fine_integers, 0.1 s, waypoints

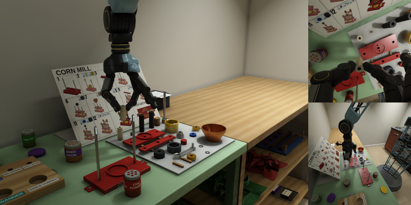R 764 -249 159, 0 0 -100, -75 -66 0, 13, tips 0 -20 175, 30 101 174, 0 16 178, -30 101 174. Camera 320 546 431, 37 -89 -28, -92 -38 -1
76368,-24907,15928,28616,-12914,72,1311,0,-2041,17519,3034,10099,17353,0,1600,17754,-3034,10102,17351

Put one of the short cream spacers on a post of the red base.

73398,-10868,21978,30213,-8556,38,21,0,-775,17015,3034,9495,17614,0,-411,16845,-3034,9498,17611
